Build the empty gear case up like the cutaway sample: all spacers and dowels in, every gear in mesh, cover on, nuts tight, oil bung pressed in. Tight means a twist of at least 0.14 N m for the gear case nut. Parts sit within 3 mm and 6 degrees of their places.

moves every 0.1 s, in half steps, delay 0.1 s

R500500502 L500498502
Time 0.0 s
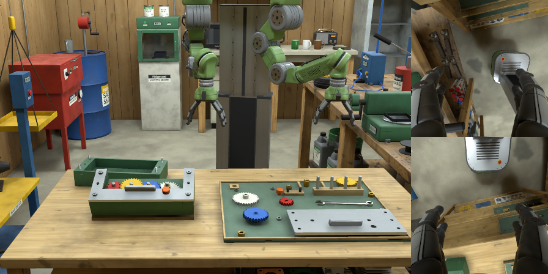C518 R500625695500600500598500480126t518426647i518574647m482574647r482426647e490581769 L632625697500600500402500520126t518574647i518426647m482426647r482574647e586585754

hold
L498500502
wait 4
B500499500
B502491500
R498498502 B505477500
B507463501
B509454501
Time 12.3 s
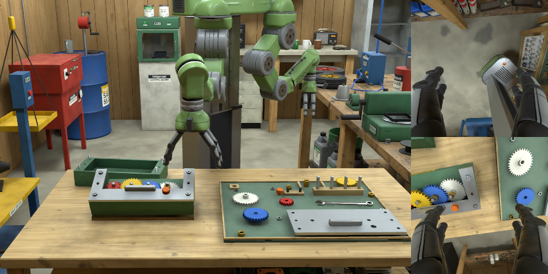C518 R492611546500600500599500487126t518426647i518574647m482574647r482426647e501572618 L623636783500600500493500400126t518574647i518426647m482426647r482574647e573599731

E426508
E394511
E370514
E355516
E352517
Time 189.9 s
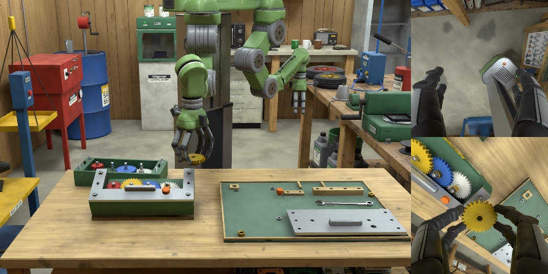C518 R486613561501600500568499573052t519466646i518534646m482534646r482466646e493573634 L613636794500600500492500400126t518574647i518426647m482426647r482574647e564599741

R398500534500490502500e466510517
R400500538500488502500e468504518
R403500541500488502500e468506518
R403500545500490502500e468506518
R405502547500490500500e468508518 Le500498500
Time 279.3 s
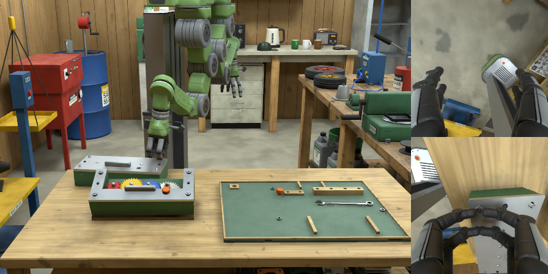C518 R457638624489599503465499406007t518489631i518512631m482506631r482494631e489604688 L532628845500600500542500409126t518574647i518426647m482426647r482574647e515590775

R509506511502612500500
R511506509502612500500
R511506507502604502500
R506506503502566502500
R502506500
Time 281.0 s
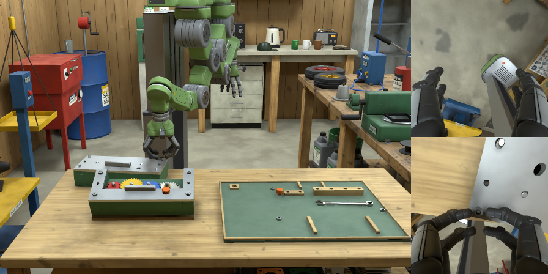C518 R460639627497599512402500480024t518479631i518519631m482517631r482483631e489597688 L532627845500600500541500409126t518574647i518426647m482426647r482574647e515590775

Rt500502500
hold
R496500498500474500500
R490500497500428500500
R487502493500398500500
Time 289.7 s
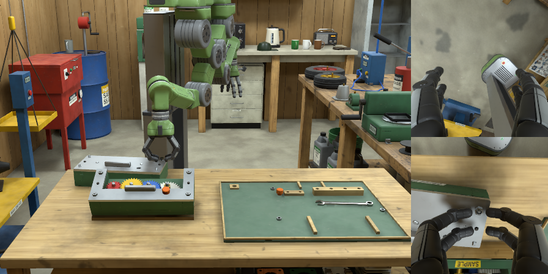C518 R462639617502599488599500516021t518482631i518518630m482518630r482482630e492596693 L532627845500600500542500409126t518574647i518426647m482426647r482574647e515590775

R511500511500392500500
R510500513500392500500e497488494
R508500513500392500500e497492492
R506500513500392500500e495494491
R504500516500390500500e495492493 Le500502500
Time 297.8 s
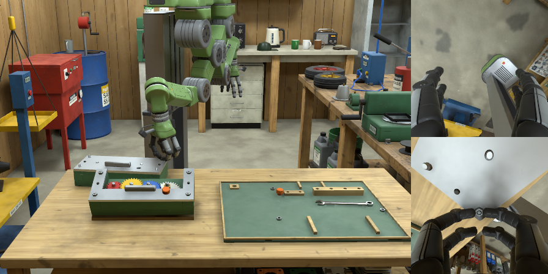C518 R465640625509599508435500576009t518487629i518512630m482510629r482490629e490591689 L532627845500600500541500409126t518574647i518426647m482426647r482574647e515591775

R507500487500586500500t500509497i500486493m500492497r500508497
R504500485500604500500t500508497m500493497r500507497
R502500484500608500500t500507497i500488493m500494498r500505498e500526500
R498502484500608500500t500504498i500491495m500497499r500503499e502522502 Le500498500
R496502484500608498500t500503499i500493496m500499500r500501500
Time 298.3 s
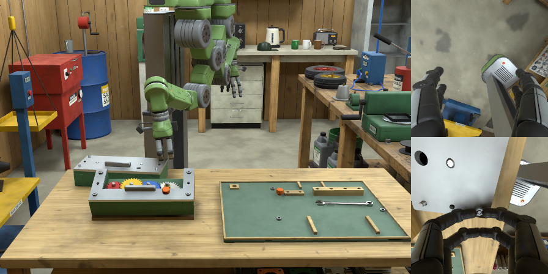C518 R466639621511599498514500599008t518489630i518512630m482506627r482494627e490598690 L532627845500600500541500409126t518574647i518426647m482426647r482574647e515591775

R492502485500608498500t500502499i500495497m500501501r500499501
R490502487500608500500t500501500i500496498m500502501r500498501
R489502489502608500500i500497498m500503501r500497501
R487502491500608498500t500500501m500503501r500497501
R483502496500608500500i500498499e500518500 Le500498500
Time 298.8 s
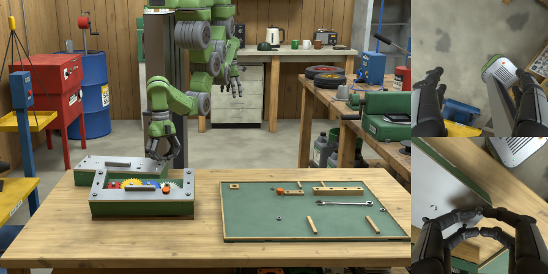C518 R464639618506599489587500548008t518488630i518512630m482508629r482492629e490606689 L532627845500600500542500409126t518574647i518426647m482426647r482574647e515591775

R484502498500608500500
R484502502500606500500t500501499i500497499e498504502
R485502506500606500500t500502499i500496499m500499500r500501500
R485502508500608500500i500495498m500498499r500502499e498500498
R487502510500608500500t500503499i500494498m500497499r500503499e500492498
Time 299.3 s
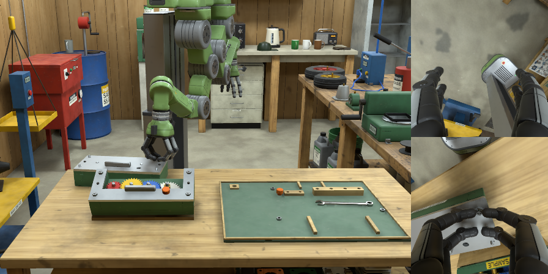C518 R459639618493599490581500442009t518488630i518512630m482510629r482490629e490609689 L532627845500600500541500409126t518574647i518426647m482426647r482574647e515591775

R491502513500608500500
R494502515500608500500i500495498
R496502517500608500500t500502499i500496498m500501500r500499500
R500502516500608500500i500497499m500502501r500498501
R504502516500608500500t500501500
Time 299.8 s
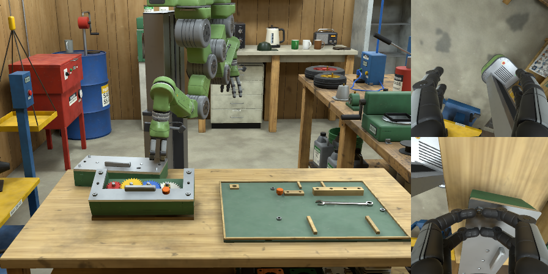C518 R457640622488599501492500400008t518487630i518512630m482508628r482492628e489607688 L532627845500600500542500409126t518574647i518426647m482426647r482574647e515590775

R506500515500608500500i500498499m500502501r500498501
R510502513500606500500
R511502511500606500500
R515502508500608500500i500497499r500501500
R515500506500602500500m500499500
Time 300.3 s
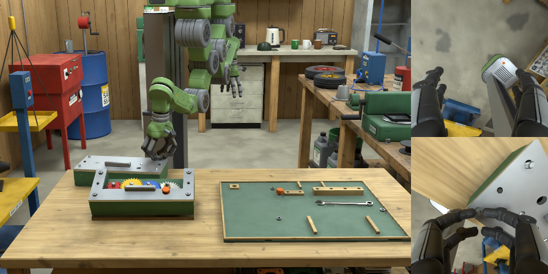C518 R459640626494599511411500455009t518487631i518512630m482510629r482490629e489599688 L532627845500600500542500409126t518574647i518426647m482426647r482574647e515590775

R510500503500562500500t500501500i500499500r500501500
R504502500500522500500t500499500i500501500m500501500r500499500
Rt500498500m500502500r500497500
Rt500497500i500502500m500503500
Rt500497500i500503500m500503500r500496500
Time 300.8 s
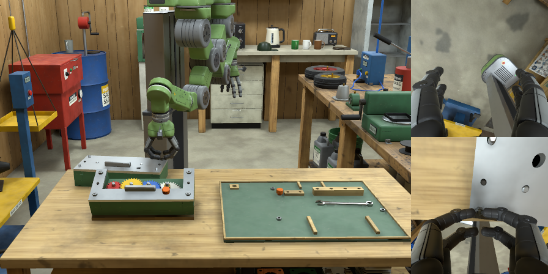C518 R461640627499599512400500492011t518486631i518513630m482511629r482489629e489598688 L532627845500600500542500409126t518574647i518426647m482426647r482574647e515590775

Rt500496500i500506500m500506500r500494500
Ri500504500m500506501r500495501
Rr500496501
hold
hold
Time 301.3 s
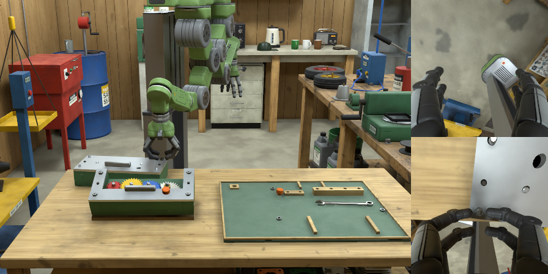C518 R461640627499599512400500492021t518481631i518518630m482517630r482483630e489598688 L532627845500600500542500409126t518574647i518426647m482426647r482574647e515590775

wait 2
R492498499500452500500
R486496498500406500500
R485498494500392500500
R487500489500392500500
R490500487500390500500
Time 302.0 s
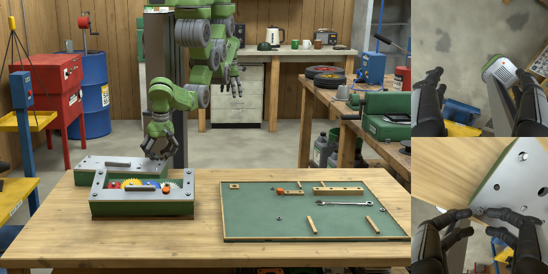C518 R458639626493599510420500440021t518481631i518518630m482518630r482482630e490597689 L532627845500600500542500409126t518574647i518426647m482426647r482574647e515590775

R492500485500390500500
R496500484500392500500
R500500484500392500500
R502500486500392500500
R505500487500392500500
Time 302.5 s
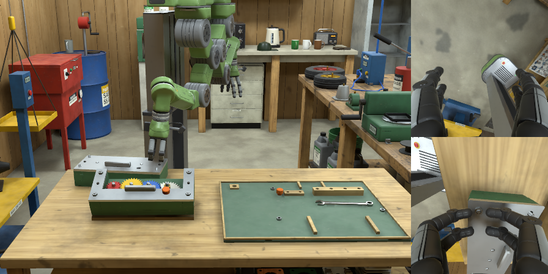C518 R457640621488599498522500402021t518481631i518518630m482518630r482482630e491596692 L532627845500600500542500409126t518574647i518426647m482426647r482574647e515590775

R509500487500390500500
R511500489500390500500e502504504
R513500490498392500500e502508502
R515500492498392500500e502504500
R516500498500390500500e500502498
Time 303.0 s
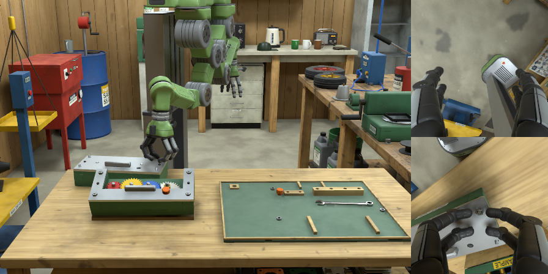C518 R459640618495599489592500460021t518481631i518518630m482518630r482482630e492596693 L532627845500600500541500409126t518574647i518426647m482426647r482574647e515591775

R516500502500390500500e499498494
R515500504500392500500e499492494
R515500506500392500500e497490494
R511500511500390500500
R510500513500390500500
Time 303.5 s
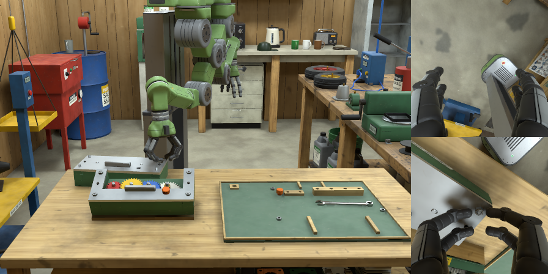C518 R464640618507599490581500559021t518481631i518518630m482518630r482482630e491595692 L532627845500600500542500409126t518574647i518426647m482426647r482574647e515590775

R508500515500390500500e497492492
R506500515500390500500e495502491
R500500516500390500500e495498491
R498500516500390500500t500504500i500498501m500498501r500502501
R494500515500390500500t500506500i500496501m500495501r500504501e495494495
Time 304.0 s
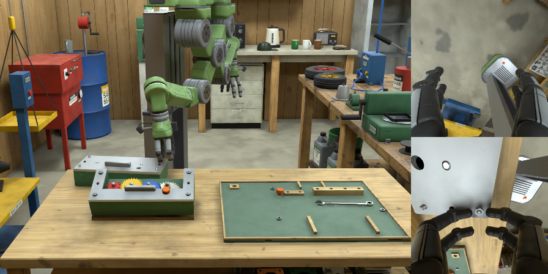C518 R466640623512599501490500599021t518481631i518518630m482518630r482482630e491592690 L532627845500600500542500409126t518574647i518426647m482426647r482574647e515590775

R491500513500398500500i500495500m500495500r500505500e497502494
R495498507500436500500t500504500i500495500m500495500r500505500
Rt500500499i500497498m500497498r500503498
R500500500500496500500t500503496i500493495m500493495r500507495
R500500500500508500500t500507495i500488492m500489492r500511492
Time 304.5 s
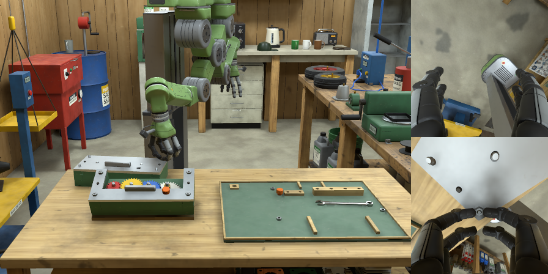C518 R465640626509599509428500569010t518487630i518513630m482511630r482488630e490590689 L532627845500600500541500409126t518574647i518426647m482426647r482574647e515591775

R503500494500548500500t500506497i500490495m500492495r500509495
R507500489500588500500t500507497i500489495m500494498r500506498
R506502485500606500500t500508497i500488495m500493498r500507498
R504502483500610500500i500488494e500528502
R500502484500610500500t501506497i500490495m500495498r500505498
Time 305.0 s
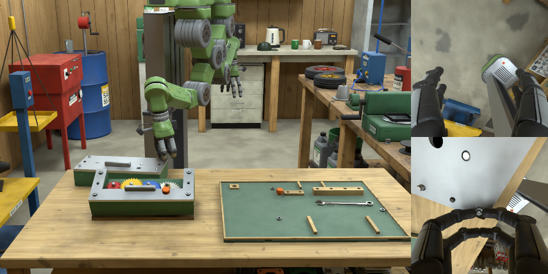C518 R466639623512599502475500597008t518488630i518512630m482506627r482494627e490596689 L532627845500600500542500409126t518574647i518426647m482426647r482574647e515591775

R496502484500610498500t501504498i500492496m500498499r500502499e500524502
R492502485500610498500t500503499i500494498m500499500r500501500
R490504487502610500500t500502500i500495499m500501501r500499501
R487504489502610500500t500501500i500497499m500502501r500498501
R485504492500610500500r500498501
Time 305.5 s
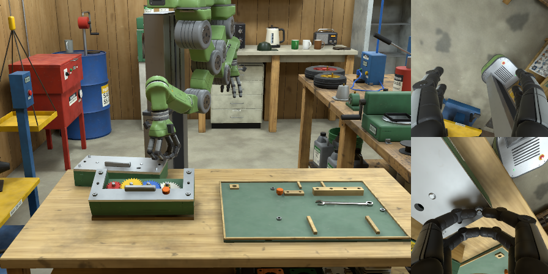C518 R464639619507599491578500562008t518488630i518512630m482507629r482493629e490605689 L532627845500600500542500409126t518574647i518426647m482426647r482574647e515591775

R483504494500610500500i500498499m500502501r500498501
R484504498500610500500e500512504
R484502502500610500500t500500501r500498501
R484502504500610500500i500498500m500501501
R485504508500610500500e500504498
